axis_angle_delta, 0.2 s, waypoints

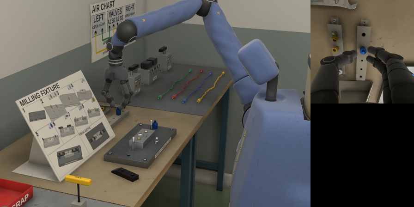R 702 -184 71, -3 0 -100, -99 14 3, 25, tips 0 -25 177, 15 23 178, -15 23 178. Base. Camera 134 1724 766, 19 -92 -33, -98 -21 2

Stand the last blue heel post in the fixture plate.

position: 0.0 0.0 -1.2; gripper: 2.6; thumb: 0.0 0.0 0.0; index: 0.0 0.0 0.0; middle: 0.0 0.1 0.0
base: 0.0 0.0 0.0
